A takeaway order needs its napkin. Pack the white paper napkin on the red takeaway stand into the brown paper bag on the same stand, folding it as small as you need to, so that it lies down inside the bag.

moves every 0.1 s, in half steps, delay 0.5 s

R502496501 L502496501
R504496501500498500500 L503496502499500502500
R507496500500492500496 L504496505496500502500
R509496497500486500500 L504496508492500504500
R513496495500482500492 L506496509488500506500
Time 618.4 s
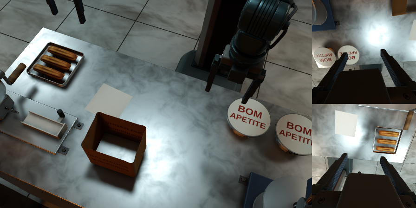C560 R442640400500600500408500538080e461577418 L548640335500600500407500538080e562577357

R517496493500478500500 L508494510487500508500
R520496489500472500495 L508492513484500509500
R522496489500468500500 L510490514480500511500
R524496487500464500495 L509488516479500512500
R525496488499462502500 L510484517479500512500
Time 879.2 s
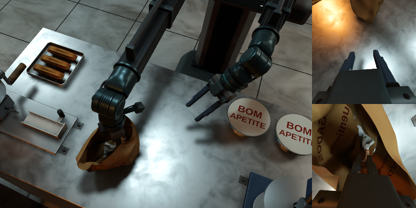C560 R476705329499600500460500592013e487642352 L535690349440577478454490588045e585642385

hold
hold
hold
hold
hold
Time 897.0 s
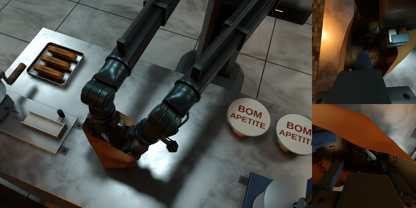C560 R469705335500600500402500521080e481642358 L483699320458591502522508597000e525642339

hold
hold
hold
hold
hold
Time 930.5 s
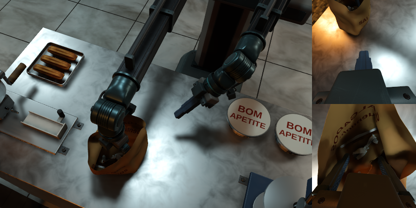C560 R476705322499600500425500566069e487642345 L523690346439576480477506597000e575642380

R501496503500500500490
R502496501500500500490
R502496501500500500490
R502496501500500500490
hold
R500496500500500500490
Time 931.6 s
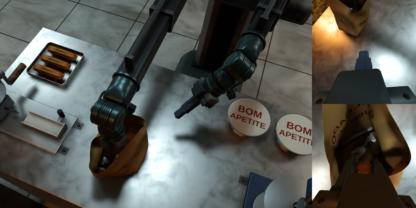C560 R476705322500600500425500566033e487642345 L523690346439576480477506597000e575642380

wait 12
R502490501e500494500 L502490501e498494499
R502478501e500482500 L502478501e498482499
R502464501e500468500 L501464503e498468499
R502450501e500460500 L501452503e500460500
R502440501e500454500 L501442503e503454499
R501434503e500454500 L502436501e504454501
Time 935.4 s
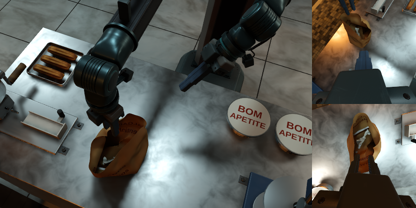C560 R476665322500600500425500566021e487602345 L523650346439576480477506597000e574602380

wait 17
R508494520500500500540 L513496516500500500540
R513494541 L526496533500500500540
R519494564 L541494550500500500540
R523494576 L548496557500500500540
R525496580 L552496562500500500540
R524496578498500499500 L551496560500500500539
R519496567 L542496551
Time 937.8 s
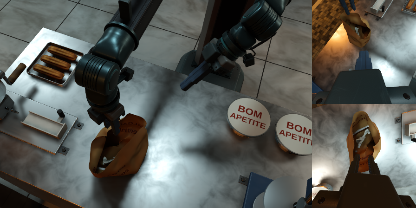C560 R477665324500600500425499566021e487602346 L524650347439577480477506597000e575602381

R515496552 L532498539
R508496527 L518498522
R503496509
hold
hold
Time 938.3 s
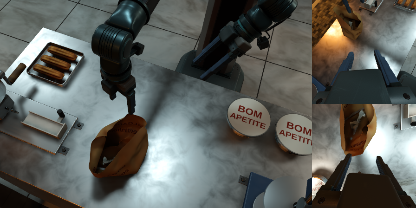C560 R482665343500600499424500566061e493602364 L537650362438576480477506597057e587602396

hold
hold
L501498503
hold
hold
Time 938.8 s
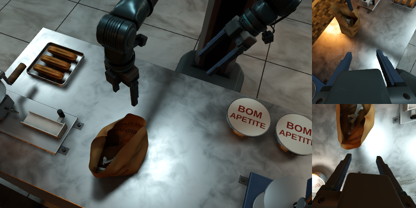C560 R484665348500600500425500566061e495602371 L540650366439576480477506597060e591602401

hold
hold
hold
hold
hold
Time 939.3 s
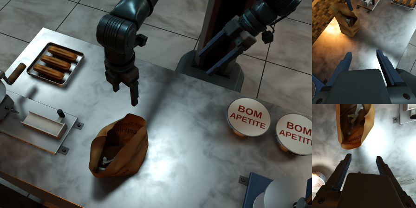C560 R484665348500600500425500566061e495602371 L540650366439577480477506597060e590602401

hold
hold
hold
hold
hold
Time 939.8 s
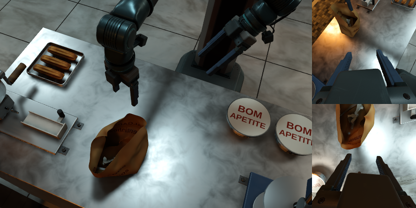C560 R484665348500600500425500566061e495602371 L540650366439577480477506597060e590602401

done
